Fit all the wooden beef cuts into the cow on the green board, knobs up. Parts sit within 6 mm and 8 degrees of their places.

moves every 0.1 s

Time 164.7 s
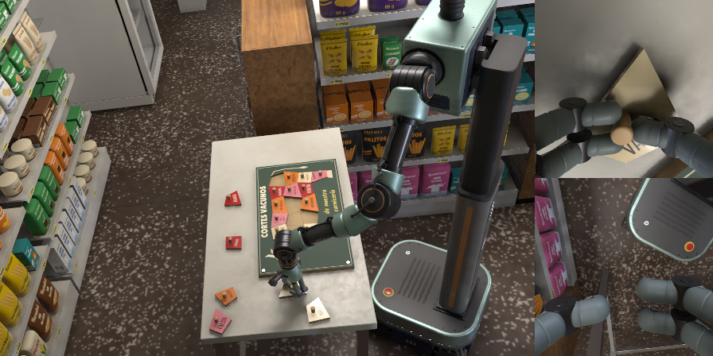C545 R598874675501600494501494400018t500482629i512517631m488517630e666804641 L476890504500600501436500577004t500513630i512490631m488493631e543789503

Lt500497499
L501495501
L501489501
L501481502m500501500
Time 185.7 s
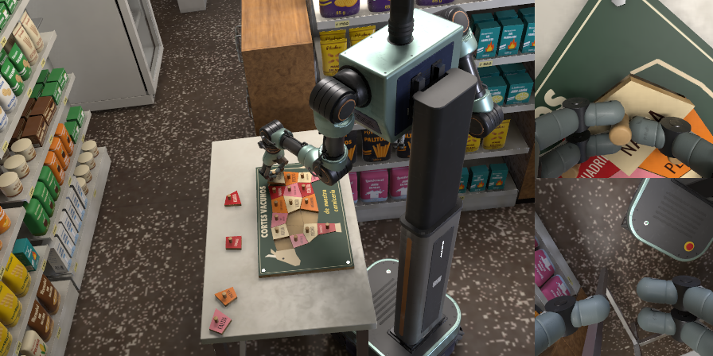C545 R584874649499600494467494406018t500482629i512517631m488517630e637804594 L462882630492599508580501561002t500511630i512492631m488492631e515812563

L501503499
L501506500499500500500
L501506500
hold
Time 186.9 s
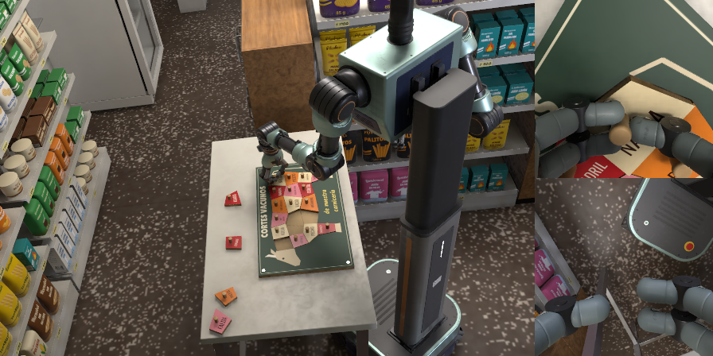C545 R584874649499600494467494406018t500482629i512517631m488517630e637804594 L462887630500600500580500561002t500511630i512492631m488492631e510811567

L500502500
L500502500t500498499i500502499m500501499
L500501500t500500499i500500499m500499499
Lt500502500i500496500m500496500
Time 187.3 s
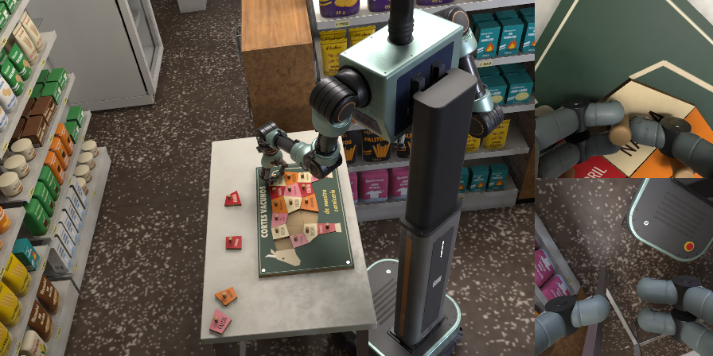C545 R584874649499600494467494406018t500482629i512517631m488517630e637804593 L462888630501600499580499561003t500512629i512492630m488491630e508810569

Lt500504500i500494500m500494500
Lt500504500i500494500m500494500
Lm500496500
hold
hold
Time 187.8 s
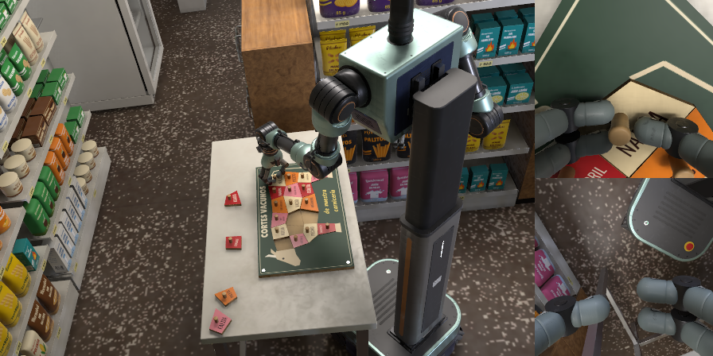C545 R584874649499600494467494406018t500482629i512517631m488517630e637804594 L462888630501600499580499561013t500516629i512485630m488485630e508810569

hold
hold
L500492499t500502500i500498500m500498500
L500484499
L500478498
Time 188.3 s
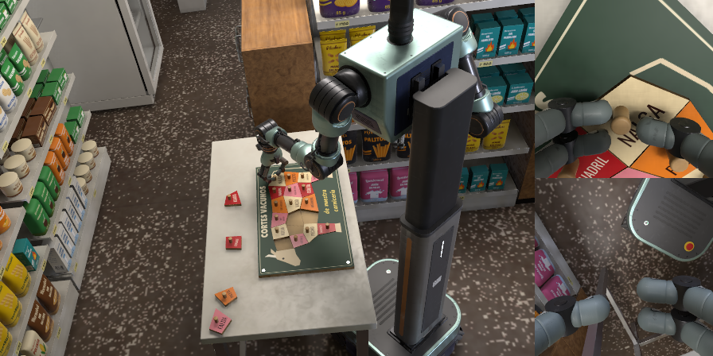C545 R584874649499600494467494406018t500482629i512517631m488517630e637804594 L462884630501600500580499561016t500517629i512484630m488484630e509810568

L497476497
L487483492500498499500
L476492487500495499500
L464498482500493500500
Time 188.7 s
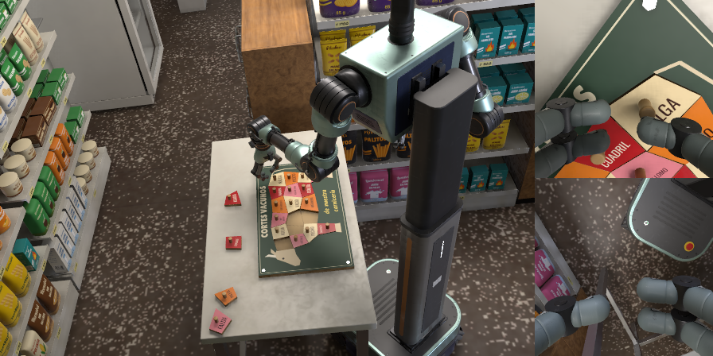C545 R584874649499600494467494406018t500482629i512517631m488517630e637804594 L455879626502600500577499564017t500518629i512483630m488483630e505810566

L456499478500491501500
L452499475500490501500
L452499475500490500500
L454499476500491500500
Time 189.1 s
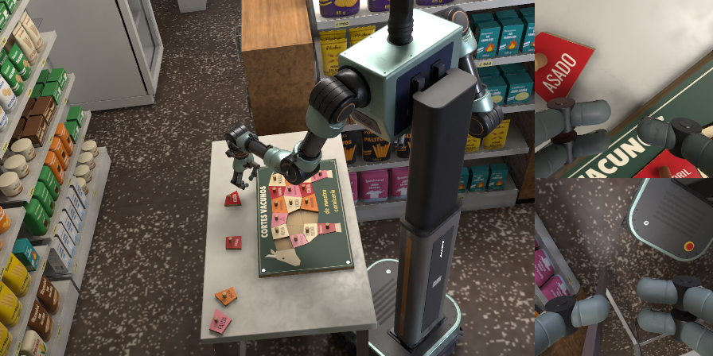C545 R584874649499600494467494406018t500482629i512517631m488517630e637804594 L434879617501600499567499574017t500518629i512483630m488483630e490808561

L455499477500491501500
L462502481501492501500
L471504485501494501500
L484505491
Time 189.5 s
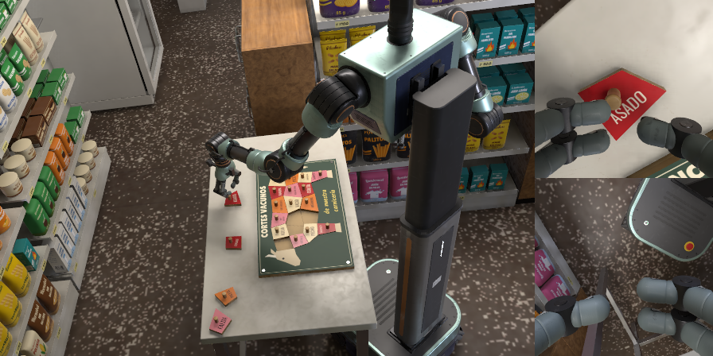C545 R584874649499600494467494406018t500482629i512517631m488517630e637804593 L419880611501600500559499581017t500518629i512483630m488483630e478802560

L494503496
L500501499
hold
hold
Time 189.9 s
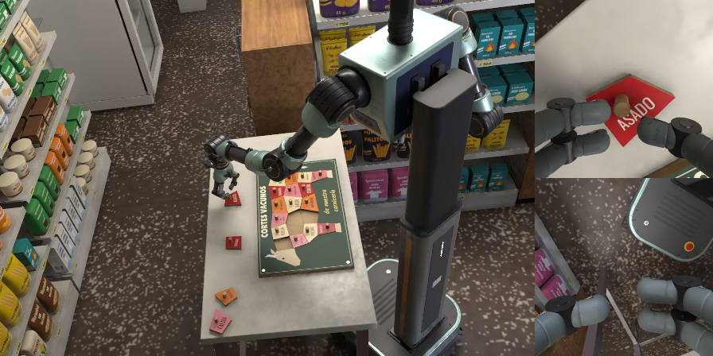C545 R584874649499600494467494406018t500482629i512517631m488517630e637804593 L418881610500600500559499581017t500518629i512483630m488483630e477802560

hold
L501499500500499500500
hold
L501503500
L502509500499500500500
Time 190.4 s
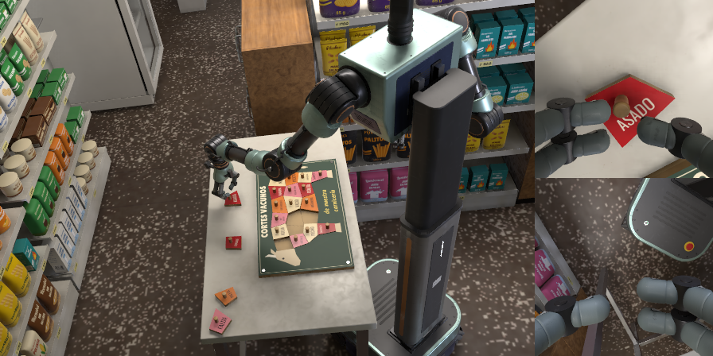C545 R584874649499600494467494406018t500482629i512517631m488517630e637804593 L418882610500600500559499581017t500518629i512483630m488483630e477802561

L502514500t500498500i500501500m500501500
L501516500t500497499
L500515500t500499500
L501510500t500499500i500501500m500501500
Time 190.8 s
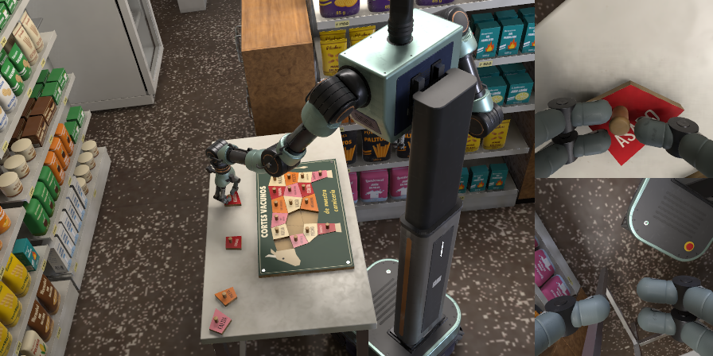C545 R584874649499600494467494406018t500482629i512517631m488517630e637804593 L419888610501600499559500581015t500516629i512484630m488484630e476800565

L501504500t500499500
hold
L501499499t500499500i500502500m500502500
hold
Lt500498500i500503500m500503500
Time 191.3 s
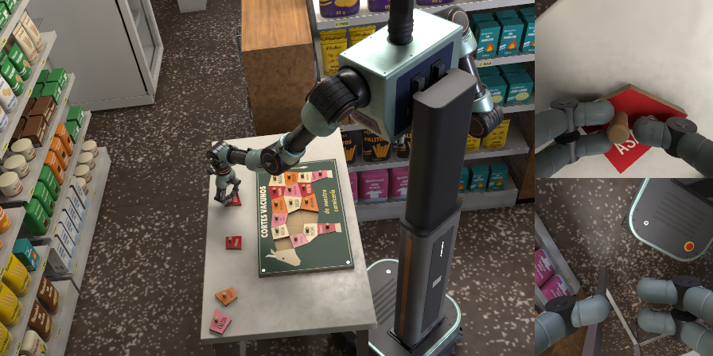C545 R584874649499600494467494406018t500482629i512517631m488517630e637804593 L419890610500600500559500581011t500515629i512486630m488486630e476800565

Lt500496500i500505500m500505500
hold
Lt500497500i500505500m500505500
Lt500499500i500505500m500505500
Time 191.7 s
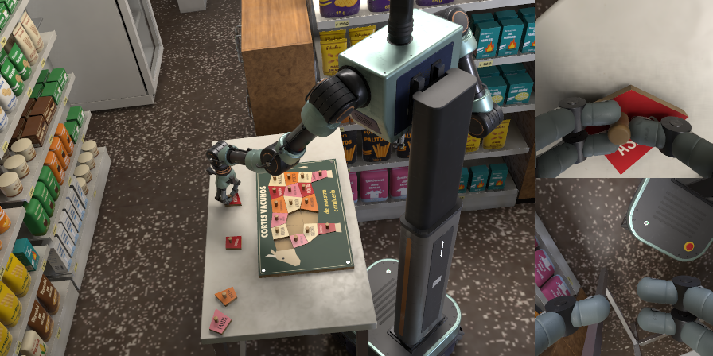C545 R584874649499600494467494406018t500482629i512517631m488517630e637804593 L419890610500600500559500581003t500511629i512490631m488491631e476800565

Lt500502500i500499500m500505500
Lt500501500i500501500m500500499
Lt500498499i500501499m500500499
Li500502499
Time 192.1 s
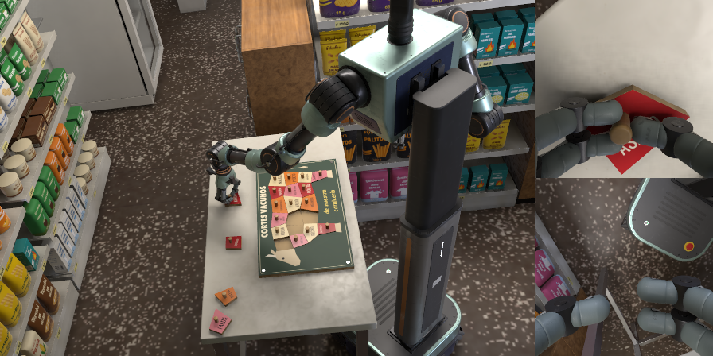C545 R584874649499600494467494406018t500482629i512517631m488517630e637804593 L419890610500600499559500581003t500512629i512491631m488492630e476800565

hold
L500493500i500502499
L501486499
L505477497
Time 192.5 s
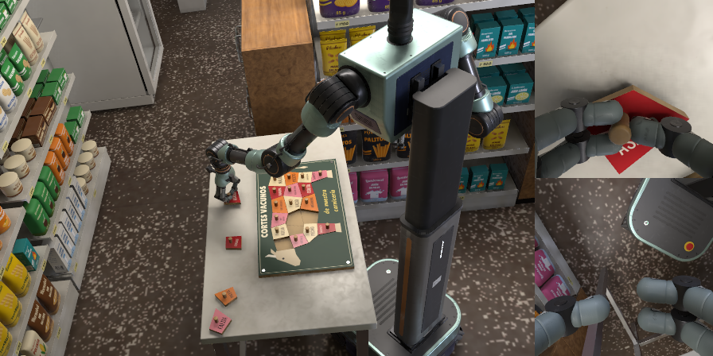C545 R584874649499600494467494406018t500482629i512517631m488517630e637804593 L419886610500600499559500581003t500511629i512491631m488492630e476800564

L511471495500501500500
L523474489500502500500
L535481484500502500500
L544489479499502500500
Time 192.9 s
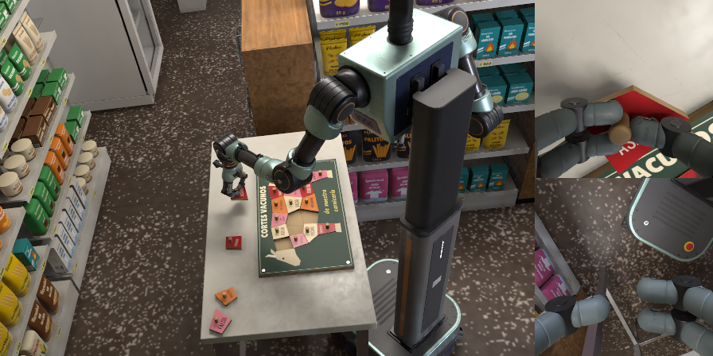C545 R584874649499600494467494406018t500482629i512517631m488517630e637804593 L429877605500600500561501580003t500511629i512491631m488492630e484807552

L548495478499503500500
L550499477499503499500
L551500477499503499500
L550500477
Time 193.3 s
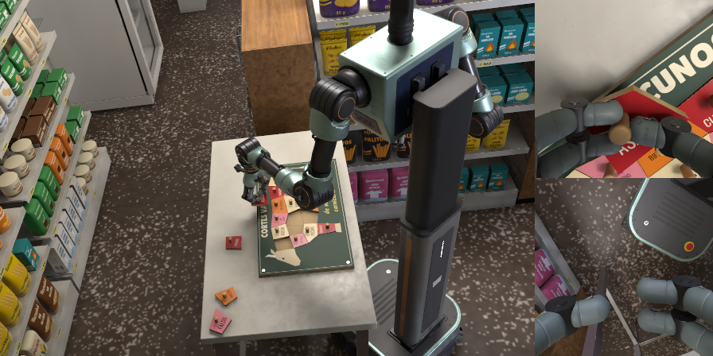C545 R584874649499600494467494406018t500482629i512517631m488517630e637804594 L450876594500600498564502577003t500511629i512491631m488492630e499812537

L550500477500502500500
L550499477499503500500
L549499478499503499500
L543500481499503499500
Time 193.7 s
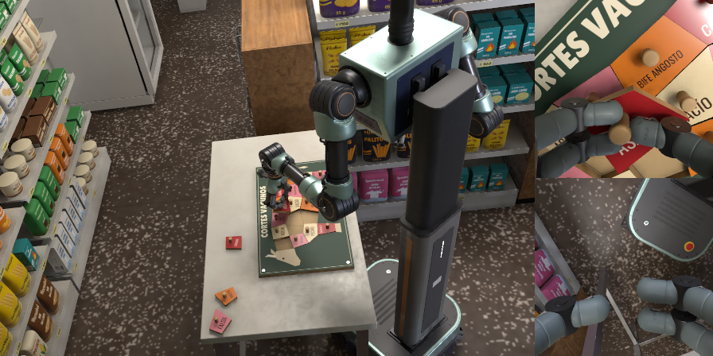C545 R584874649499600494467494406018t500482629i512517631m488517630e637804594 L470876584500600497567502575002t500511629i512491631m488492630e516812525

L535502483
L523509489500501500500
L510515495
L503517498
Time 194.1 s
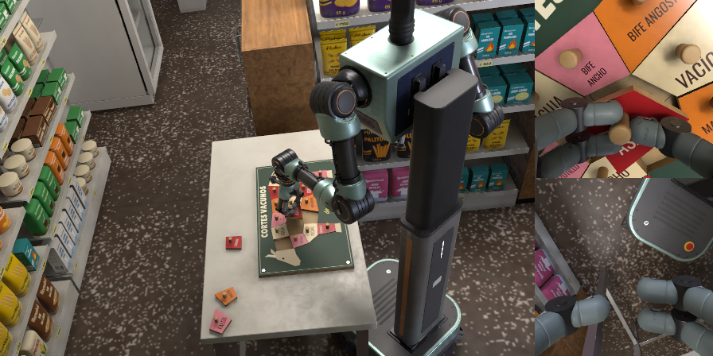C545 R584874649499600494467494406018t500482629i512517631m488517630e637804594 L478881580500600497568502574002t500511629i512491631m488492630e527810520

L501514500
L500508500
hold
hold
L501499500
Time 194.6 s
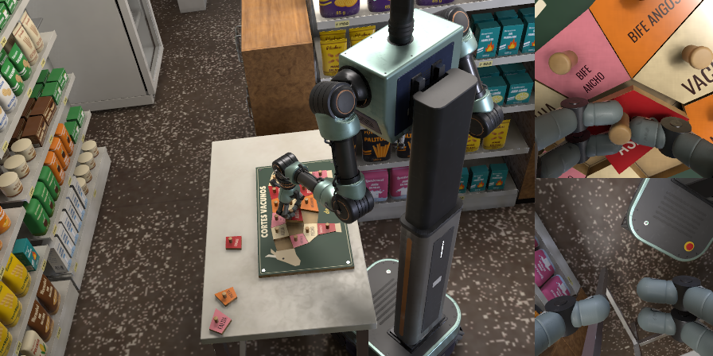C545 R584874649499600494467494406018t500482629i512517631m488517630e637804594 L478884580500600497568502574002t500511629i512491631m488492630e527810521

hold
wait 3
L500500501
hold
hold
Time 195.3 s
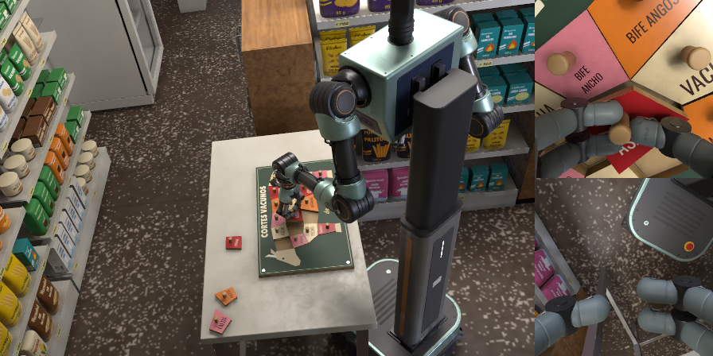C545 R584874649499600494467494406018t500482629i512517631m488517630e637804594 L478884580500600497568502574002t500511629i512491631m488492630e527810522

hold
L500500500501498500500
L500501499501496500500
L500503499
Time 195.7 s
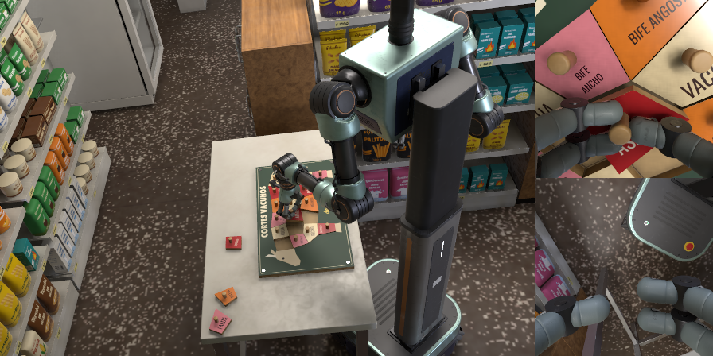C545 R584874649499600494467494406018t500482629i512517631m488517630e637804594 L478884580500600498565501576002t500511629i512491631m488492630e527810521

L500504499
L500505501
L499506501
L499505501
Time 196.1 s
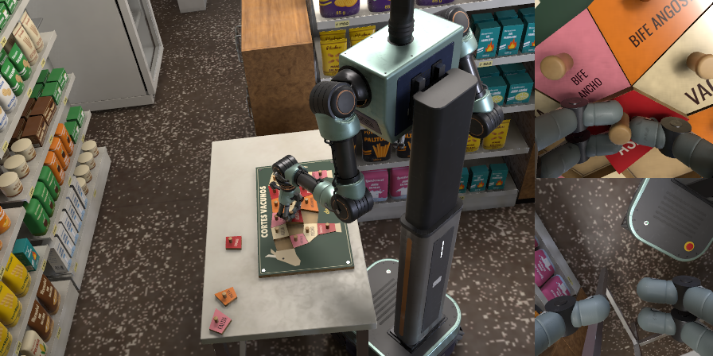C545 R584874649499600494467494406018t500482629i512517631m488517630e637804594 L477887580500600498565502576002t500511629i512491631m488492630e526811522

L499504500
hold
L500502500
Lt500499500i500501500
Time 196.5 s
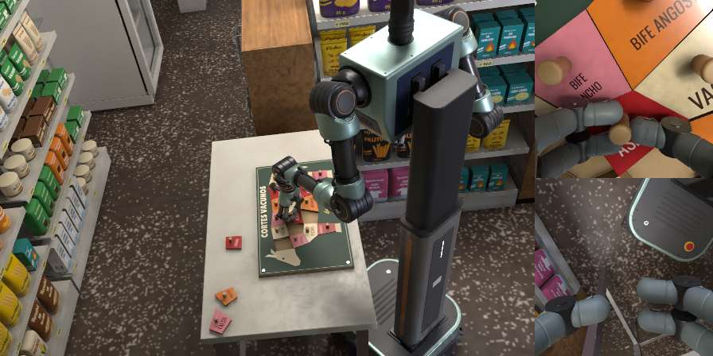C545 R584874649499600494467494406018t500482629i512517631m488517630e637804594 L477888581500600498565502576002t500511629i512491631m488492630e526811522

Lt500501500i500499500m500499500
Lt500503500i500498500m500497500
Lt500504500i500496500m500496500
Lt500504500i500496500m500496500
